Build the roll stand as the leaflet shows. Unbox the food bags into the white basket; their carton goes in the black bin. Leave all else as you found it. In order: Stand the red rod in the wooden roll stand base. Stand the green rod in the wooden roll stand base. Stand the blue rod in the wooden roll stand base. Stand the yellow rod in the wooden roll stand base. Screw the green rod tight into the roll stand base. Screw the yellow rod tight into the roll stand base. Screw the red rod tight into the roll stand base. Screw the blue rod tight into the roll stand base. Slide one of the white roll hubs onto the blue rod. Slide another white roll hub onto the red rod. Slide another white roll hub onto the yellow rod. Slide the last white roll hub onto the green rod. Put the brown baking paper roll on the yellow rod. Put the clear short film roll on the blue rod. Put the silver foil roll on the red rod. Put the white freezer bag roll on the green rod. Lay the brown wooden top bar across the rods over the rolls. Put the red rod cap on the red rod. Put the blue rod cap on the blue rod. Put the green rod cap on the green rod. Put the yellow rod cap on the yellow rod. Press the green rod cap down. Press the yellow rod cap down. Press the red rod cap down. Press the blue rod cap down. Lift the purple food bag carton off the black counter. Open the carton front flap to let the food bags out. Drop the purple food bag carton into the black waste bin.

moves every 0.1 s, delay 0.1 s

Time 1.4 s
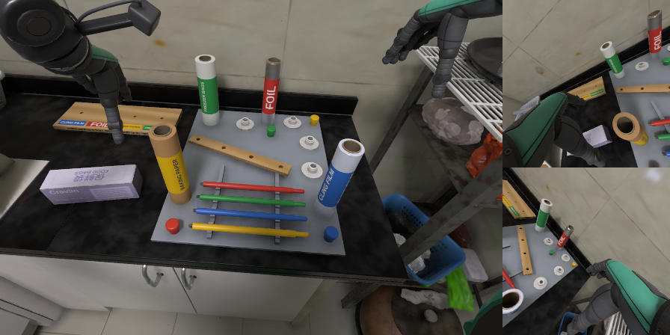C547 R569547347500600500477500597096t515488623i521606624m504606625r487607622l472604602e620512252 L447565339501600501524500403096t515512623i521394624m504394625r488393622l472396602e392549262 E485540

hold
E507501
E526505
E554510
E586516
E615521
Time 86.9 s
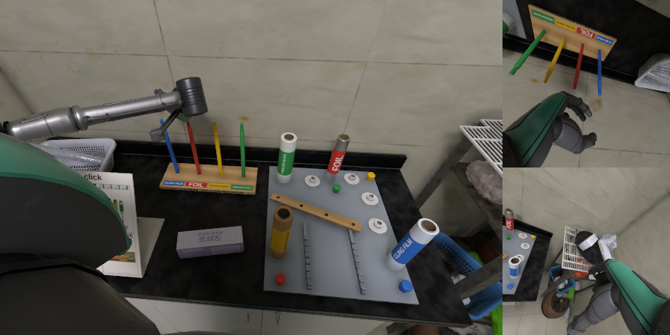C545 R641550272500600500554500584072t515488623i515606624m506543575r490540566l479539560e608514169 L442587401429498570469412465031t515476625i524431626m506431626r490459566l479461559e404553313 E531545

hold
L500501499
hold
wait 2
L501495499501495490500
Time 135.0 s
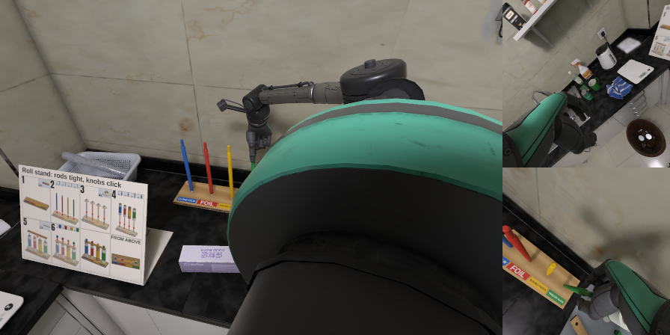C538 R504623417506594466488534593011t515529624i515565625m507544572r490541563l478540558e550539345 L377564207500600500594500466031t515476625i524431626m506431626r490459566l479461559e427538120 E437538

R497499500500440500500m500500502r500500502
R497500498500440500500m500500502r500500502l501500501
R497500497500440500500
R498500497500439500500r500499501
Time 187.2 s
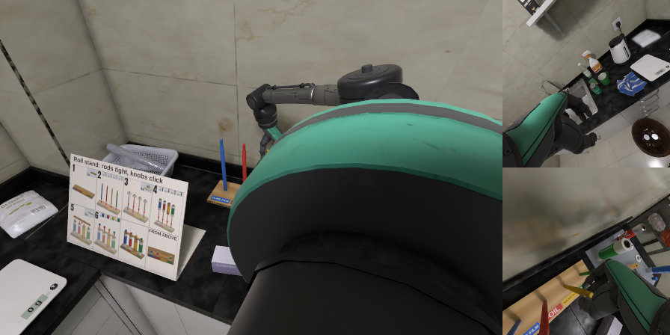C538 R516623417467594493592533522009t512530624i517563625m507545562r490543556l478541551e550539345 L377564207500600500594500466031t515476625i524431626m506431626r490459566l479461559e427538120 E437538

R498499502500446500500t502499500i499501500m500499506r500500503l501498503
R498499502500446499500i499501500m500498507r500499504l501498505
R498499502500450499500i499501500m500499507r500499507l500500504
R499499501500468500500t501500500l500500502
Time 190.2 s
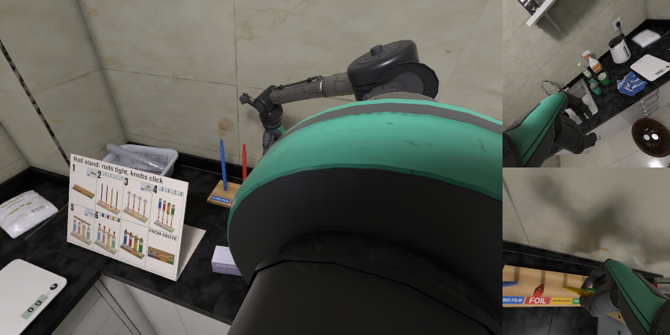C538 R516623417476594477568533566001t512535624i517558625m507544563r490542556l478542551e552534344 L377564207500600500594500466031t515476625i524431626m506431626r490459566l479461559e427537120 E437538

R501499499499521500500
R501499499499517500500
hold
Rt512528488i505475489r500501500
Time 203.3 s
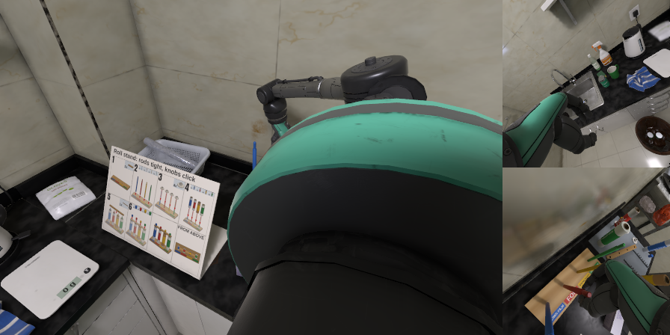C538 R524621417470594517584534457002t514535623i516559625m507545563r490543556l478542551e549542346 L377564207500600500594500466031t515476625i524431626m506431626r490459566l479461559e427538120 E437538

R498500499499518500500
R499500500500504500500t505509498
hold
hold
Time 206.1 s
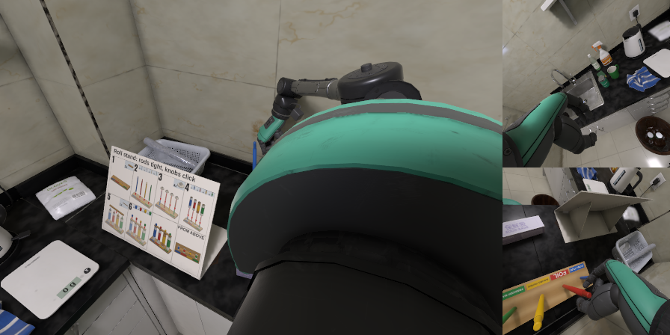C538 R523621417533594512412535468011t516528624i515566626m507543574r490540566l479539559e547543346 L377564207500600500594500466031t515476625i524431626m506431626r490459566l479461559e427537120 E437538

R503500497500439499500
R503499498500439499500
R503499498500438499500
R504500499500439499500
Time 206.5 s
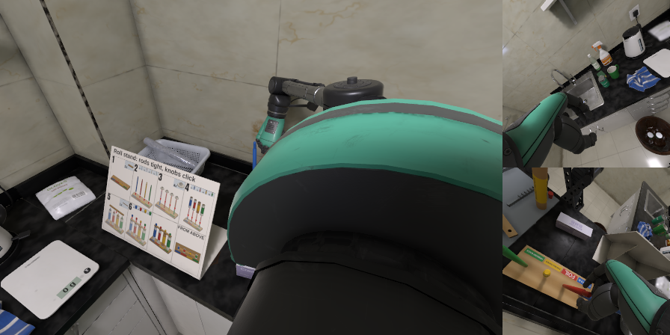C538 R524621417509594534478535409011t516528624i515566626m507543574r490540566l479539559e542548347 L377564207500600500594500466031t515476625i524431626m506431626r490459566l479461559e427538120 E437538

R503500499499456499500
R502500500499479499500
R500500500
hold
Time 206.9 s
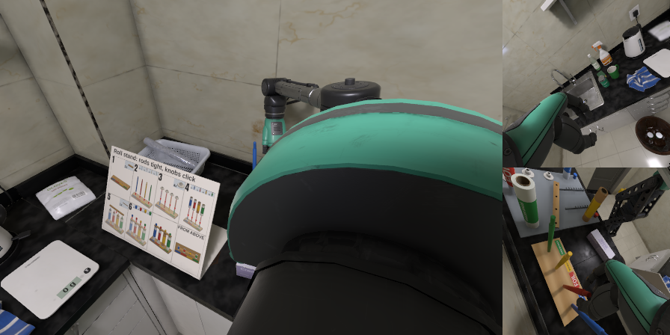C538 R524621417499594534506534406011t516528624i515566626m507543574r490540566l479539559e542548347 L377564207500600500594500466031t515476625i524431626m506431626r490459566l479461559e427538120 E437538

Ri500498500
R500501500t499504501i500495500
R500503500i500495500
R500504500500502500500t500504500i501494500
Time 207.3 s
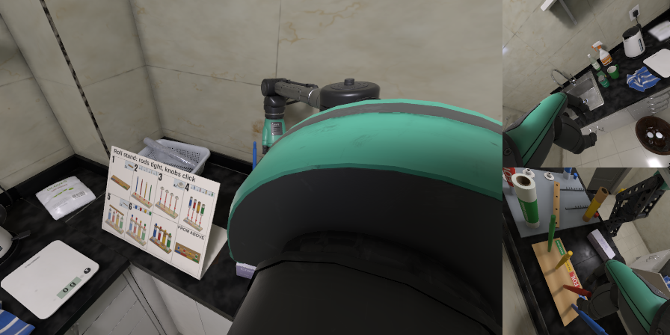C538 R524622417500594534505534406006t515532625i515561626m507543574r490540566l479539559e541548347 L377564207500600500594500466031t515476625i524431626m506431626r490459566l479461559e427538120 E437538

Rt500506500i500498500
R499500500501504500500t500504500
R499500500501506500500t501505498i501494498r500500499
R499500500500515500500t501508497i502489497m500500498r500500497l500501498
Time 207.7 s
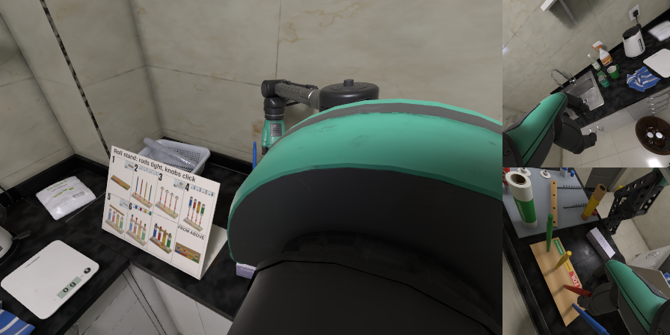C538 R523622417502594535498535406004t515533625i516560626m507543574r490540566l479539559e542548347 L377564207500600500594500466031t515476625i524431626m506431626r490459566l479461559e427538120 E437538

R499500500500526501500t501512496i502487496m500500497l501500497
R498500501500540501500m500500497r500500497l501501497
R497500502500552500500m500500497r500500497l501501497
R497500502500559500500t503512496m500500497r500500497
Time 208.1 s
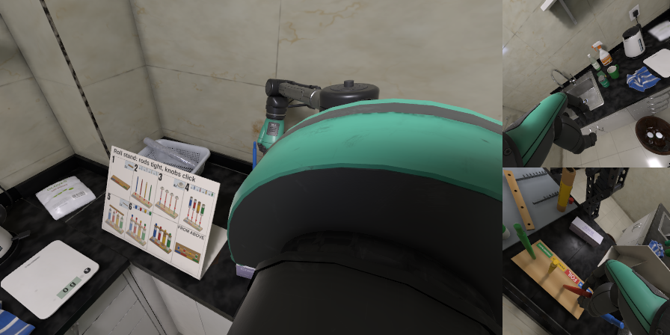C538 R523622417518594529453534419003t514533624i516559626m507543570r490540562l479540555e542549347 L377564207500600500594500466031t515476625i524431626m506431626r490459566l479461559e427538120 E437538

R498500503501561500500t503511497i502490497m500500497r500500497l500500498
R498500503501561500500i501490497m500500497r500501497l500500498
R499500503501561500500t503512496i501489496m500500497l500501498
R500500503500561500500m500500497r500501497l500501498
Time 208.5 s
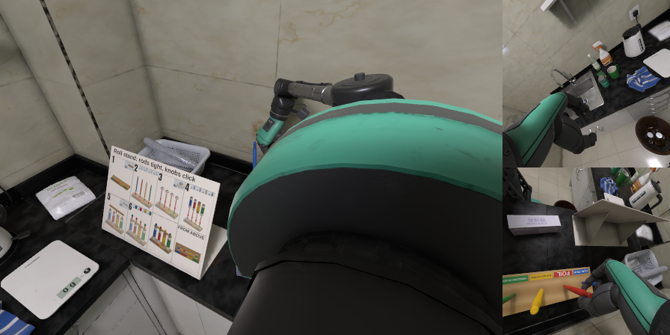C538 R523622417535593506408536484003t514533624i516558626m507544566r490541559l479540553e548543346 L377564207500600500594500466031t515476625i524431626m506431626r490459566l479461559e427537120 E437538

R501500503500561500500m500500497
R502500503501561500500m500501498r500501498l500501499e515476494
R503500502501561500500
R503500501501561500500
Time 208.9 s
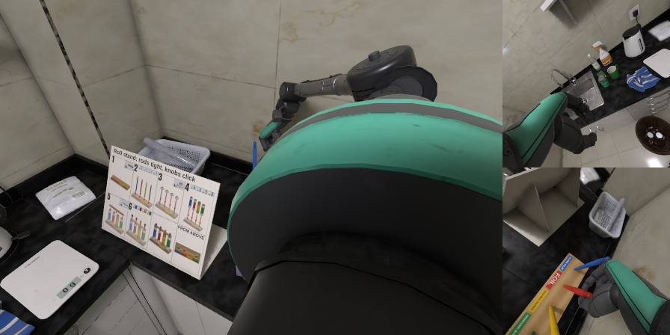C538 R523622418527594478428535560003t514533624i516558625m507544564r490542556l478542551e554534343 L377564207500600500594500466031t515476625i524431626m506431626r490459566l479461559e427538120 E437538

R503500501500560499500
R503500500500559499500
R503500499500558499500
R503500498500558499500
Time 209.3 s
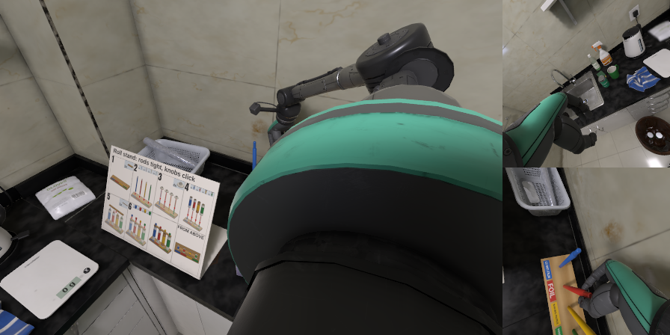C538 R524622418498594466506534594003t514533624i516559625m507545564r490542556l478542551e554528342 L377564207500600500594500466031t515476625i524431626m506431626r490459566l479461559e427538120 E437538

R503499498500560499500
R503500497500561499500t505512497m500501499r500501500
R502500497500561499500
R501499496500561499500
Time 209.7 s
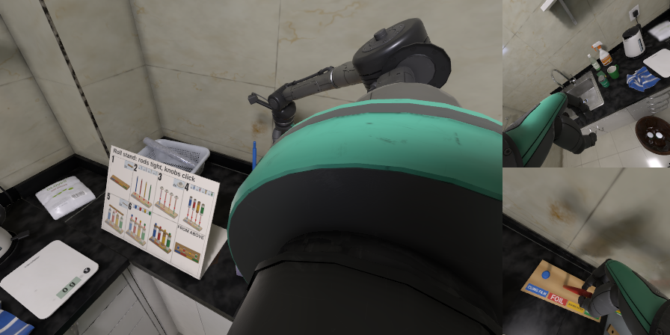C538 R524622418476594477569533565004t514533624i516559625m507545563r490543556l478542551e552529344 L377564207500600500594500466031t515476625i524431626m506431626r490459566l479461559e427538120 E437538

R500500496500561500500
R500500496500561500500
R499500496500561500500
R498500497499548500500
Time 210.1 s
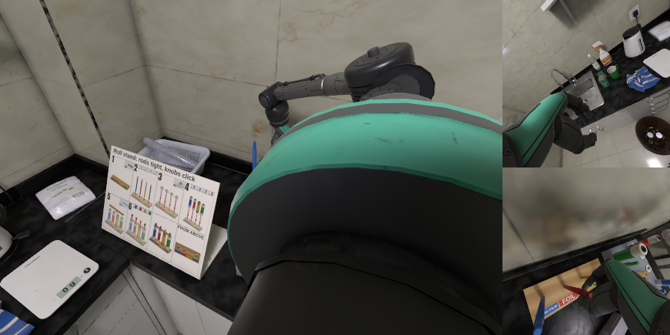C538 R524622417467594505594533490004t515534624i516559625m507546563r490543556l478542551e550538345 L377564207500600500594500466031t515476625i524431626m506431626r490459566l479461559e427538120 E437538

R498500499499526500500
R499500500
hold
hold
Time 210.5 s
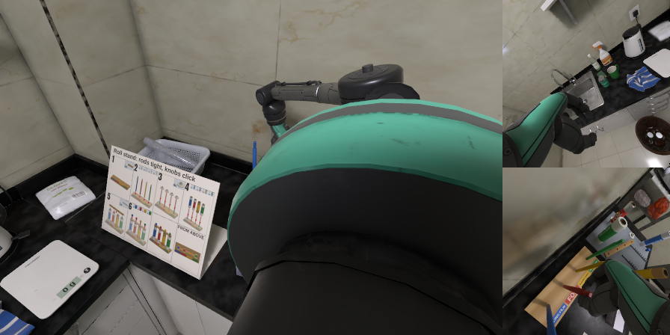C538 R524622417469594512589533468004t515534624i516559625m507546563r490543556l478542551e549542346 L377564207500600500594500466031t515476625i524431626m506431626r490459566l479461559e427538120 E437538

R499500501500497500500t501505498i501494498
R499500501500495500500t499500500i500500501
R500500501500489500500t500499500i500501500
R500500502499480500500t500498500i500501499
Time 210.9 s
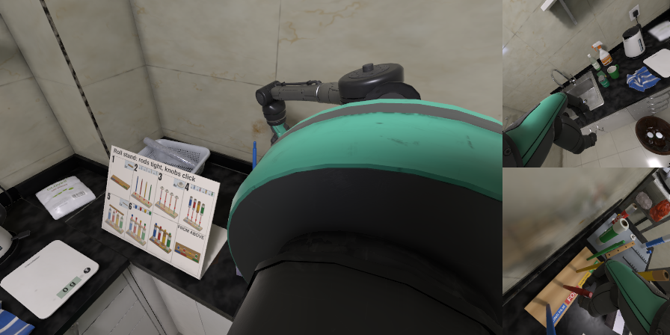C538 R524622417468594510591533475006t515533624i515561626m507546563r490543556l478542551e549541345 L377564207500600500594500466031t515476625i524431626m506431626r490459566l479461559e427538120 E437538

R500500503499463500500t501498500i500501499
R499500503500448500500t500497500i500502500
R499500503500440500500t500497500i500503500
R499500502499438500500
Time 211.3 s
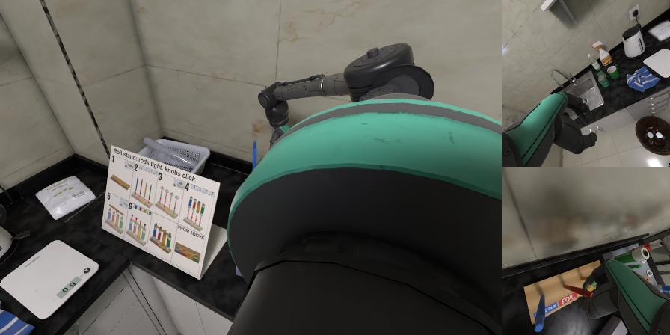C538 R524622418471594484583533544011t515529624i515565626m507546563r490543556l478542551e551532344 L377564207500600500594500466031t515476625i524431626m506431626r490459566l479461559e427538120 E437538

R498499502499438500500m500500501r500500501l500500501
R498499502500439500500m500499505r500499502l501498503
R497499502500440500500m500498507r500498506l501497504
R497500501500440500500m499499507r500499504l501497504
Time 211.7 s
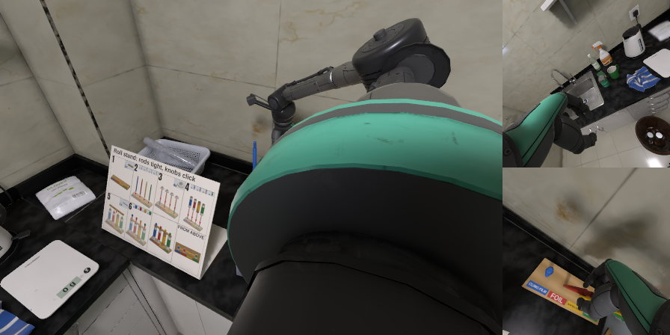C538 R524622418494594467521534592011t515529624i515566626m507544568r490541561l479539555e553527343 L377564207500600500594500466031t515476625i524431626m506431626r490459566l479461559e427538120 E437538

R497500501500442500500m499501504l500499504
R497500500500443500500i500499500m500500502r500500502
R497500499500443500500m500500502l500501503
R497500497499441500500m500500502r500500502l501500502
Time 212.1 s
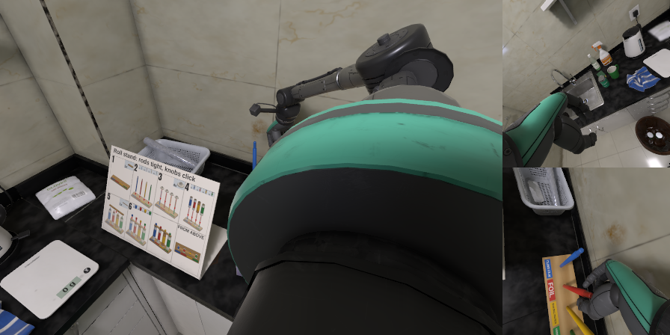C538 R524622418520594472448535578011t515529624i515565626m506544572r490541563l479539559e554531343 L377564207500600500594500466031t515476625i524431626m506431626r490459566l479461559e427538120 E437538

R498500497500440500500m500500502r500500502
R498500497500438501500l500500501
R499500496500438500500m500500501r500499502
R499500496500438500500
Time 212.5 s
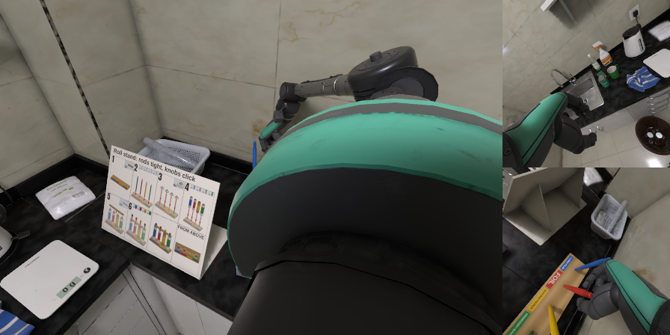C538 R523622418534594493409535521011t515529624i515565626m507544574r490541565l479539560e551538345 L377564207500600500594500466031t515476625i524431626m506431626r490459566l479461559e427538120 E437538

R500499496500438500500
R501500497500437500500
R502500497500438499500
R503500497500438499500
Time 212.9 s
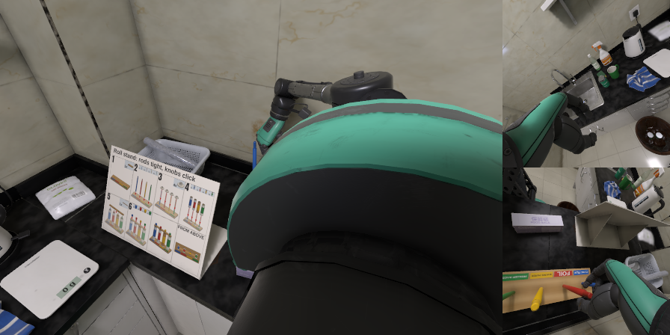C538 R523622417528594522426535443011t515529624i515565626m506544574r490540566l479539560e544546347 L377564207500600500594500466031t515476625i524431626m506431626r490459566l479461559e427538120 E437538

R503499498500438499500
R504499498500438499500
R503500499499454499500
R502500500499477499500
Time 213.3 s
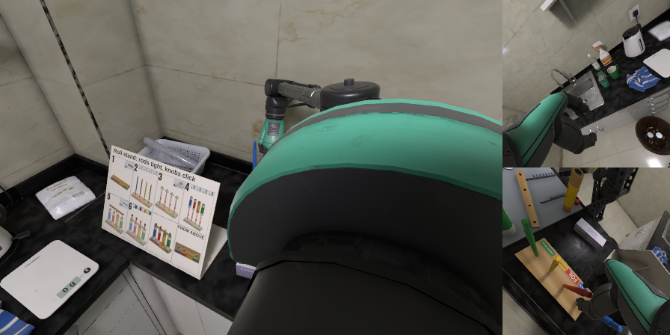C538 R524622417505594534490535407011t515529624i515565626m506544574r490540566l479539560e541548347 L377564207500600500594500466031t515476625i524431626m506431626r490459566l479461559e427538120 E437538

R500500500500494500500
hold
hold
hold
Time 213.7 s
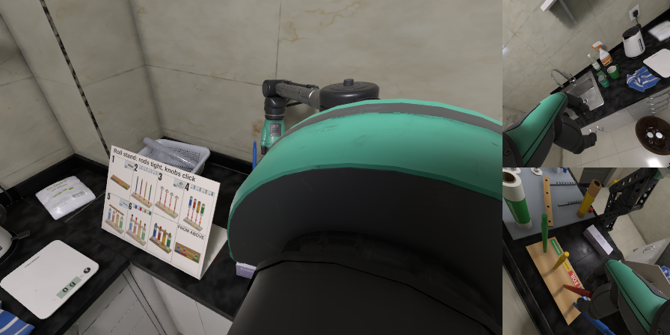C538 R524622417503594534495535406010t515529624i515565626m506544574r490540566l479539560e541548347 L377564207500600500594500466031t515476625i524431626m506431626r490459566l479461559e427538120 E437538

Rt500504500i500495500
hold
R500500500500501500500t500504500i500494500
R500500500500503500500t500504500i501494500
R500500500500505500500t500501500i500497499
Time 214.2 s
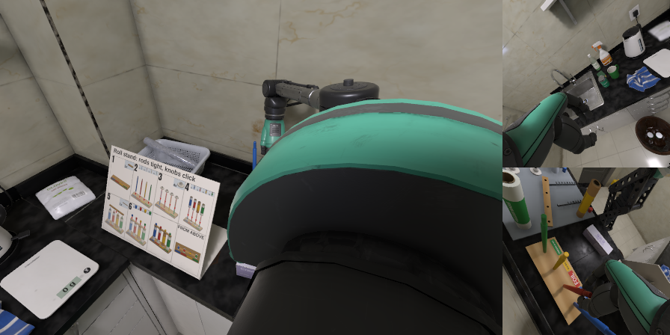C538 R524622417504594534493534406005t515532625i516560626m506544574r490540566l479539560e541548347 L377564207500600500594500466031t515476625i524431626m506431626r490459566l479461559e427538120 E437538

R500500500500508500500t501505498i501494497m500500499r500500499l500500499
R499500500500517500500t501510497i501490496m500500497r500500497l501500497
R498500501500529500500t502512496i502489496
R498499501500543500500t502511497m500500497r500500497l501501497
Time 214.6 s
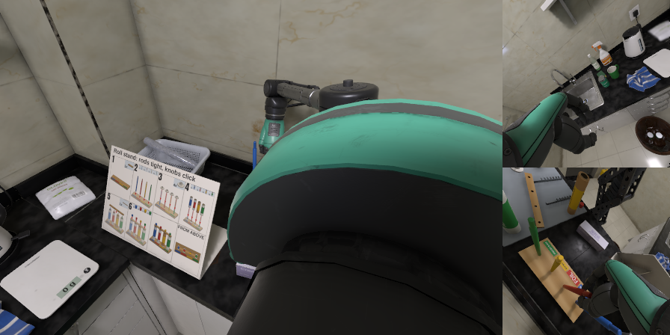C538 R523622417512594533472535411003t514533624i516559625m507544571r491540563l479539557e541549347 L377564207500600500594500466031t515476625i524431626m506431626r490459566l479461559e427538120 E437538

R498499501500553500500m500500497r500500497l501500497
R498499502501558500500m500500497l500500498
R498499503501558500500m500500497r500500497l500500498
R499499503501558500500
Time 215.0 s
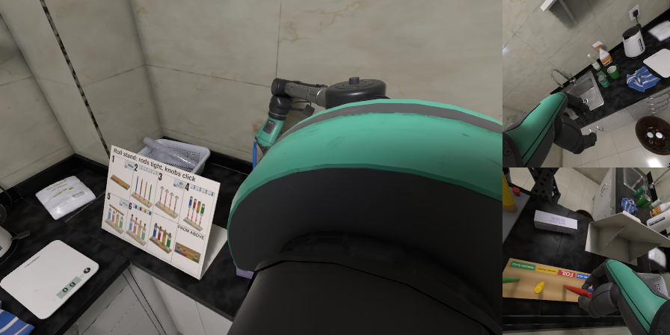C538 R523622417533593513413536465003t514533624i516559625m507544567r491540560l479539554e546546346 L377564207500600500594500466031t515476625i524431626m506431626r490459566l479461559e427538120 E437538

R500499503500559501500t503511497m500500497r499501497l500501498
R500499502500559501500
R501500502501559500500t504511497m500500497l500501498
R502500502501558500500
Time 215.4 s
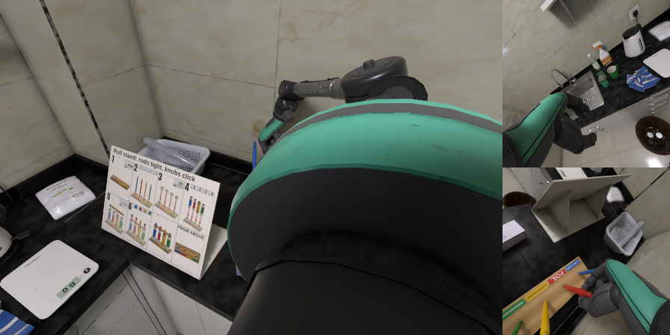C538 R523622418533594488412535533003t514533624i516559625m507544565r490541557l478540552e552537344 L377564207500600500594500466031t515476625i524431626m506431626r490459566l479461559e427538120 E437538

R502499501501558500500i501490497m500501498r500501499l500501499e509479496
R502500501500557500500
R502500500500557500500
R503500500500557499500r500501499
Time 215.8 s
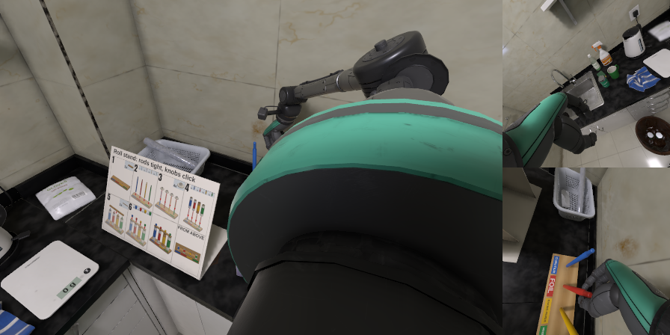C538 R524623418514594468463534586004t514534624i516559625m507545563r490542557l478541551e554530343 L377564207500600500594500466031t515476625i524431626m506431626r490459566l479461559e427537120 E437538

R503499499500558499500
R502500498500558499500
R502500498500558499500
R502500497500558499500
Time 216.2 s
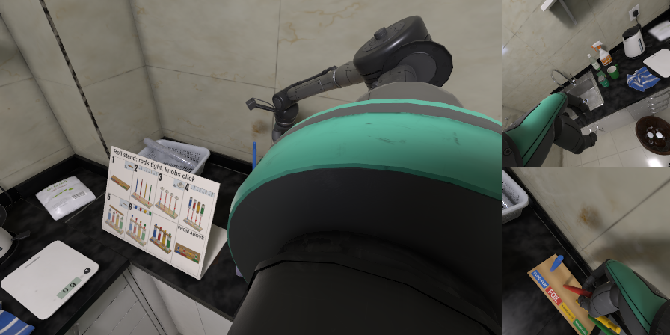C538 R524622418487594469538534586004t514534624i516560625m507545563r490542556l478541551e552527343 L377564207500600500594500466031t515476625i524431626m506431626r490459566l479461559e427537120 E437538

R502500497500559499500
R501500497500559499500
R500500496500559500500
R500500496500558500500
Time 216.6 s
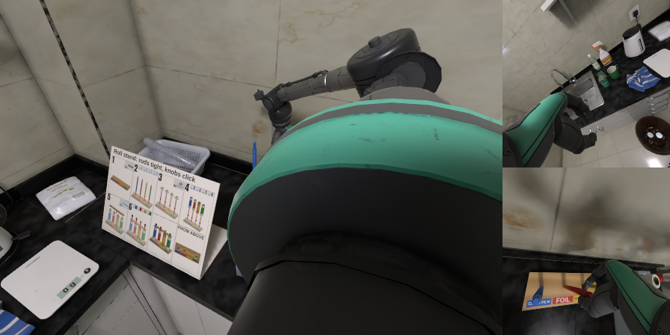C538 R524623418467594493592533520004t514534624i516560625m507545563r490542556l478541551e551533345 L377564207500600500594500466031t515476625i524431626m506431626r490459566l479461559e427537120 E437538

R499500496500558500500
R498500497500558500500
R498500497500556500500
R498500498500538500500
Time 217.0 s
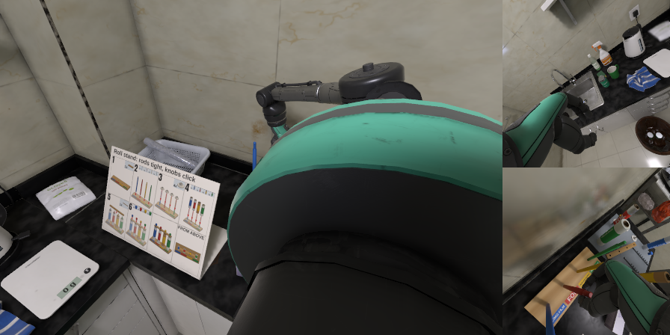C538 R524623417471594517583534455004t514534624i516560625m507545563r490542556l478541551e548544346 L377564207500600500594500466031t515476625i524431626m506431626r490459566l479461559e427537120 E437538

hold
hold
hold
R500500500500498501500t503505498i501494498
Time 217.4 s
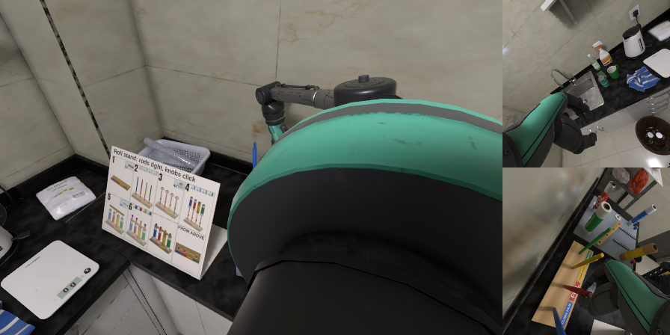C538 R524623417474594521576533444004t515534624i516560625m507545563r490542556l478541551e547546346 L377564207500600500594500466031t515476625i524431626m506431626r490459566l479461559e427537120 E437538

R500500500500496501500t500501500i500499500
R500500501500489500500t500499500i500501500
R500499502499480500500t500499500i500502500
R500500503499464500500t500498500i500502500
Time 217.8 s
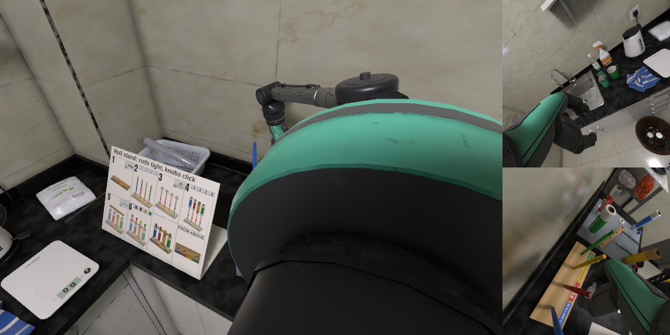C538 R524623417471594516583534456006t515532624i515562626m507545563r490542556l478541551e548544346 L377564207500600500594500466031t515476625i524431626m506431626r490459566l479461559e427537120 E437538

R501500503500450500500t500497500i500502500
R501500503500442500500i500502500
R500499503500440500500
R499499503499440500500t500499500m500498503r500500503l500499502
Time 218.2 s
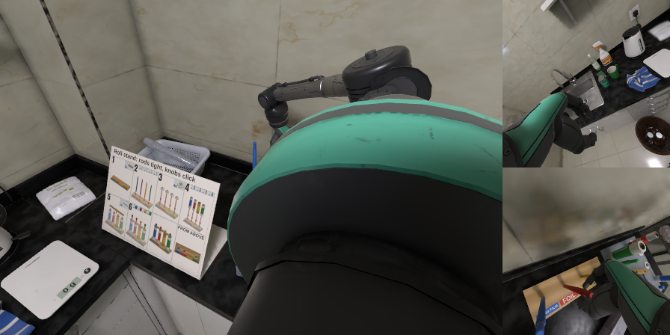C538 R524623418468594491590534526010t515530624i515565626m507545563r490542556l478541551e551533345 L377564207500600500594500466031t515476625i524431626m506431626r490459566l479461559e427537120 E437538

R498499503500440500500m500499504r500499504l501498505
R497500502500440500500t500499500m500499507r500497504l500499504
R497500502500440500500r500499505
R497500501500441500500m500500503r500499504l500500502
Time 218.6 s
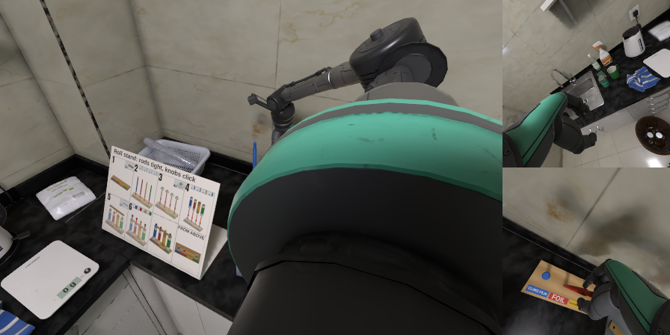C538 R524623418490594467531534589011t515529624i515565626m507544570r490540562l478540556e552527343 L377564207500600500594500466031t515476625i524431626m506431626r490459566l479461559e427537120 E437538

R497499501500442500500m499500502r500500504
R497499500500443500500m499500502
R497500499500443500500m500500502r500500502l501500502
R497500499500442500500m500500502
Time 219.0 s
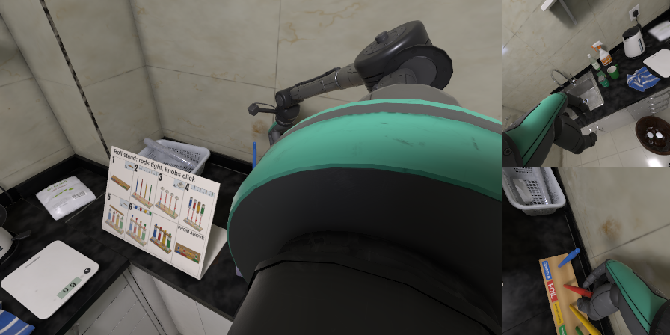C538 R524623418517594470457535584011t515529624i515565626m506543572r490540566l479540558e554529343 L377564207500600500594500466031t515476625i524431626m506431626r490459566l479461559e427537120 E437538

R497500498500442500500m500500502
R497500497500441501500m500500502l500499501
R498500496500440500500
R499500496500439500500
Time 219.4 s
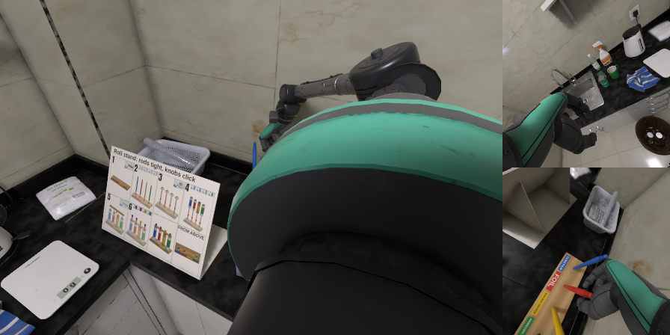C538 R523623417533594488413535534011t515529624i515565626m506543574r490540566l479539559e552537344 L377564207500600500594500466031t515476625i524431626m506431626r490459566l479461559e427537120 E437538

R500500497500439500500
R501500497500440500500
R501500497500440500500
R502499497500440499500
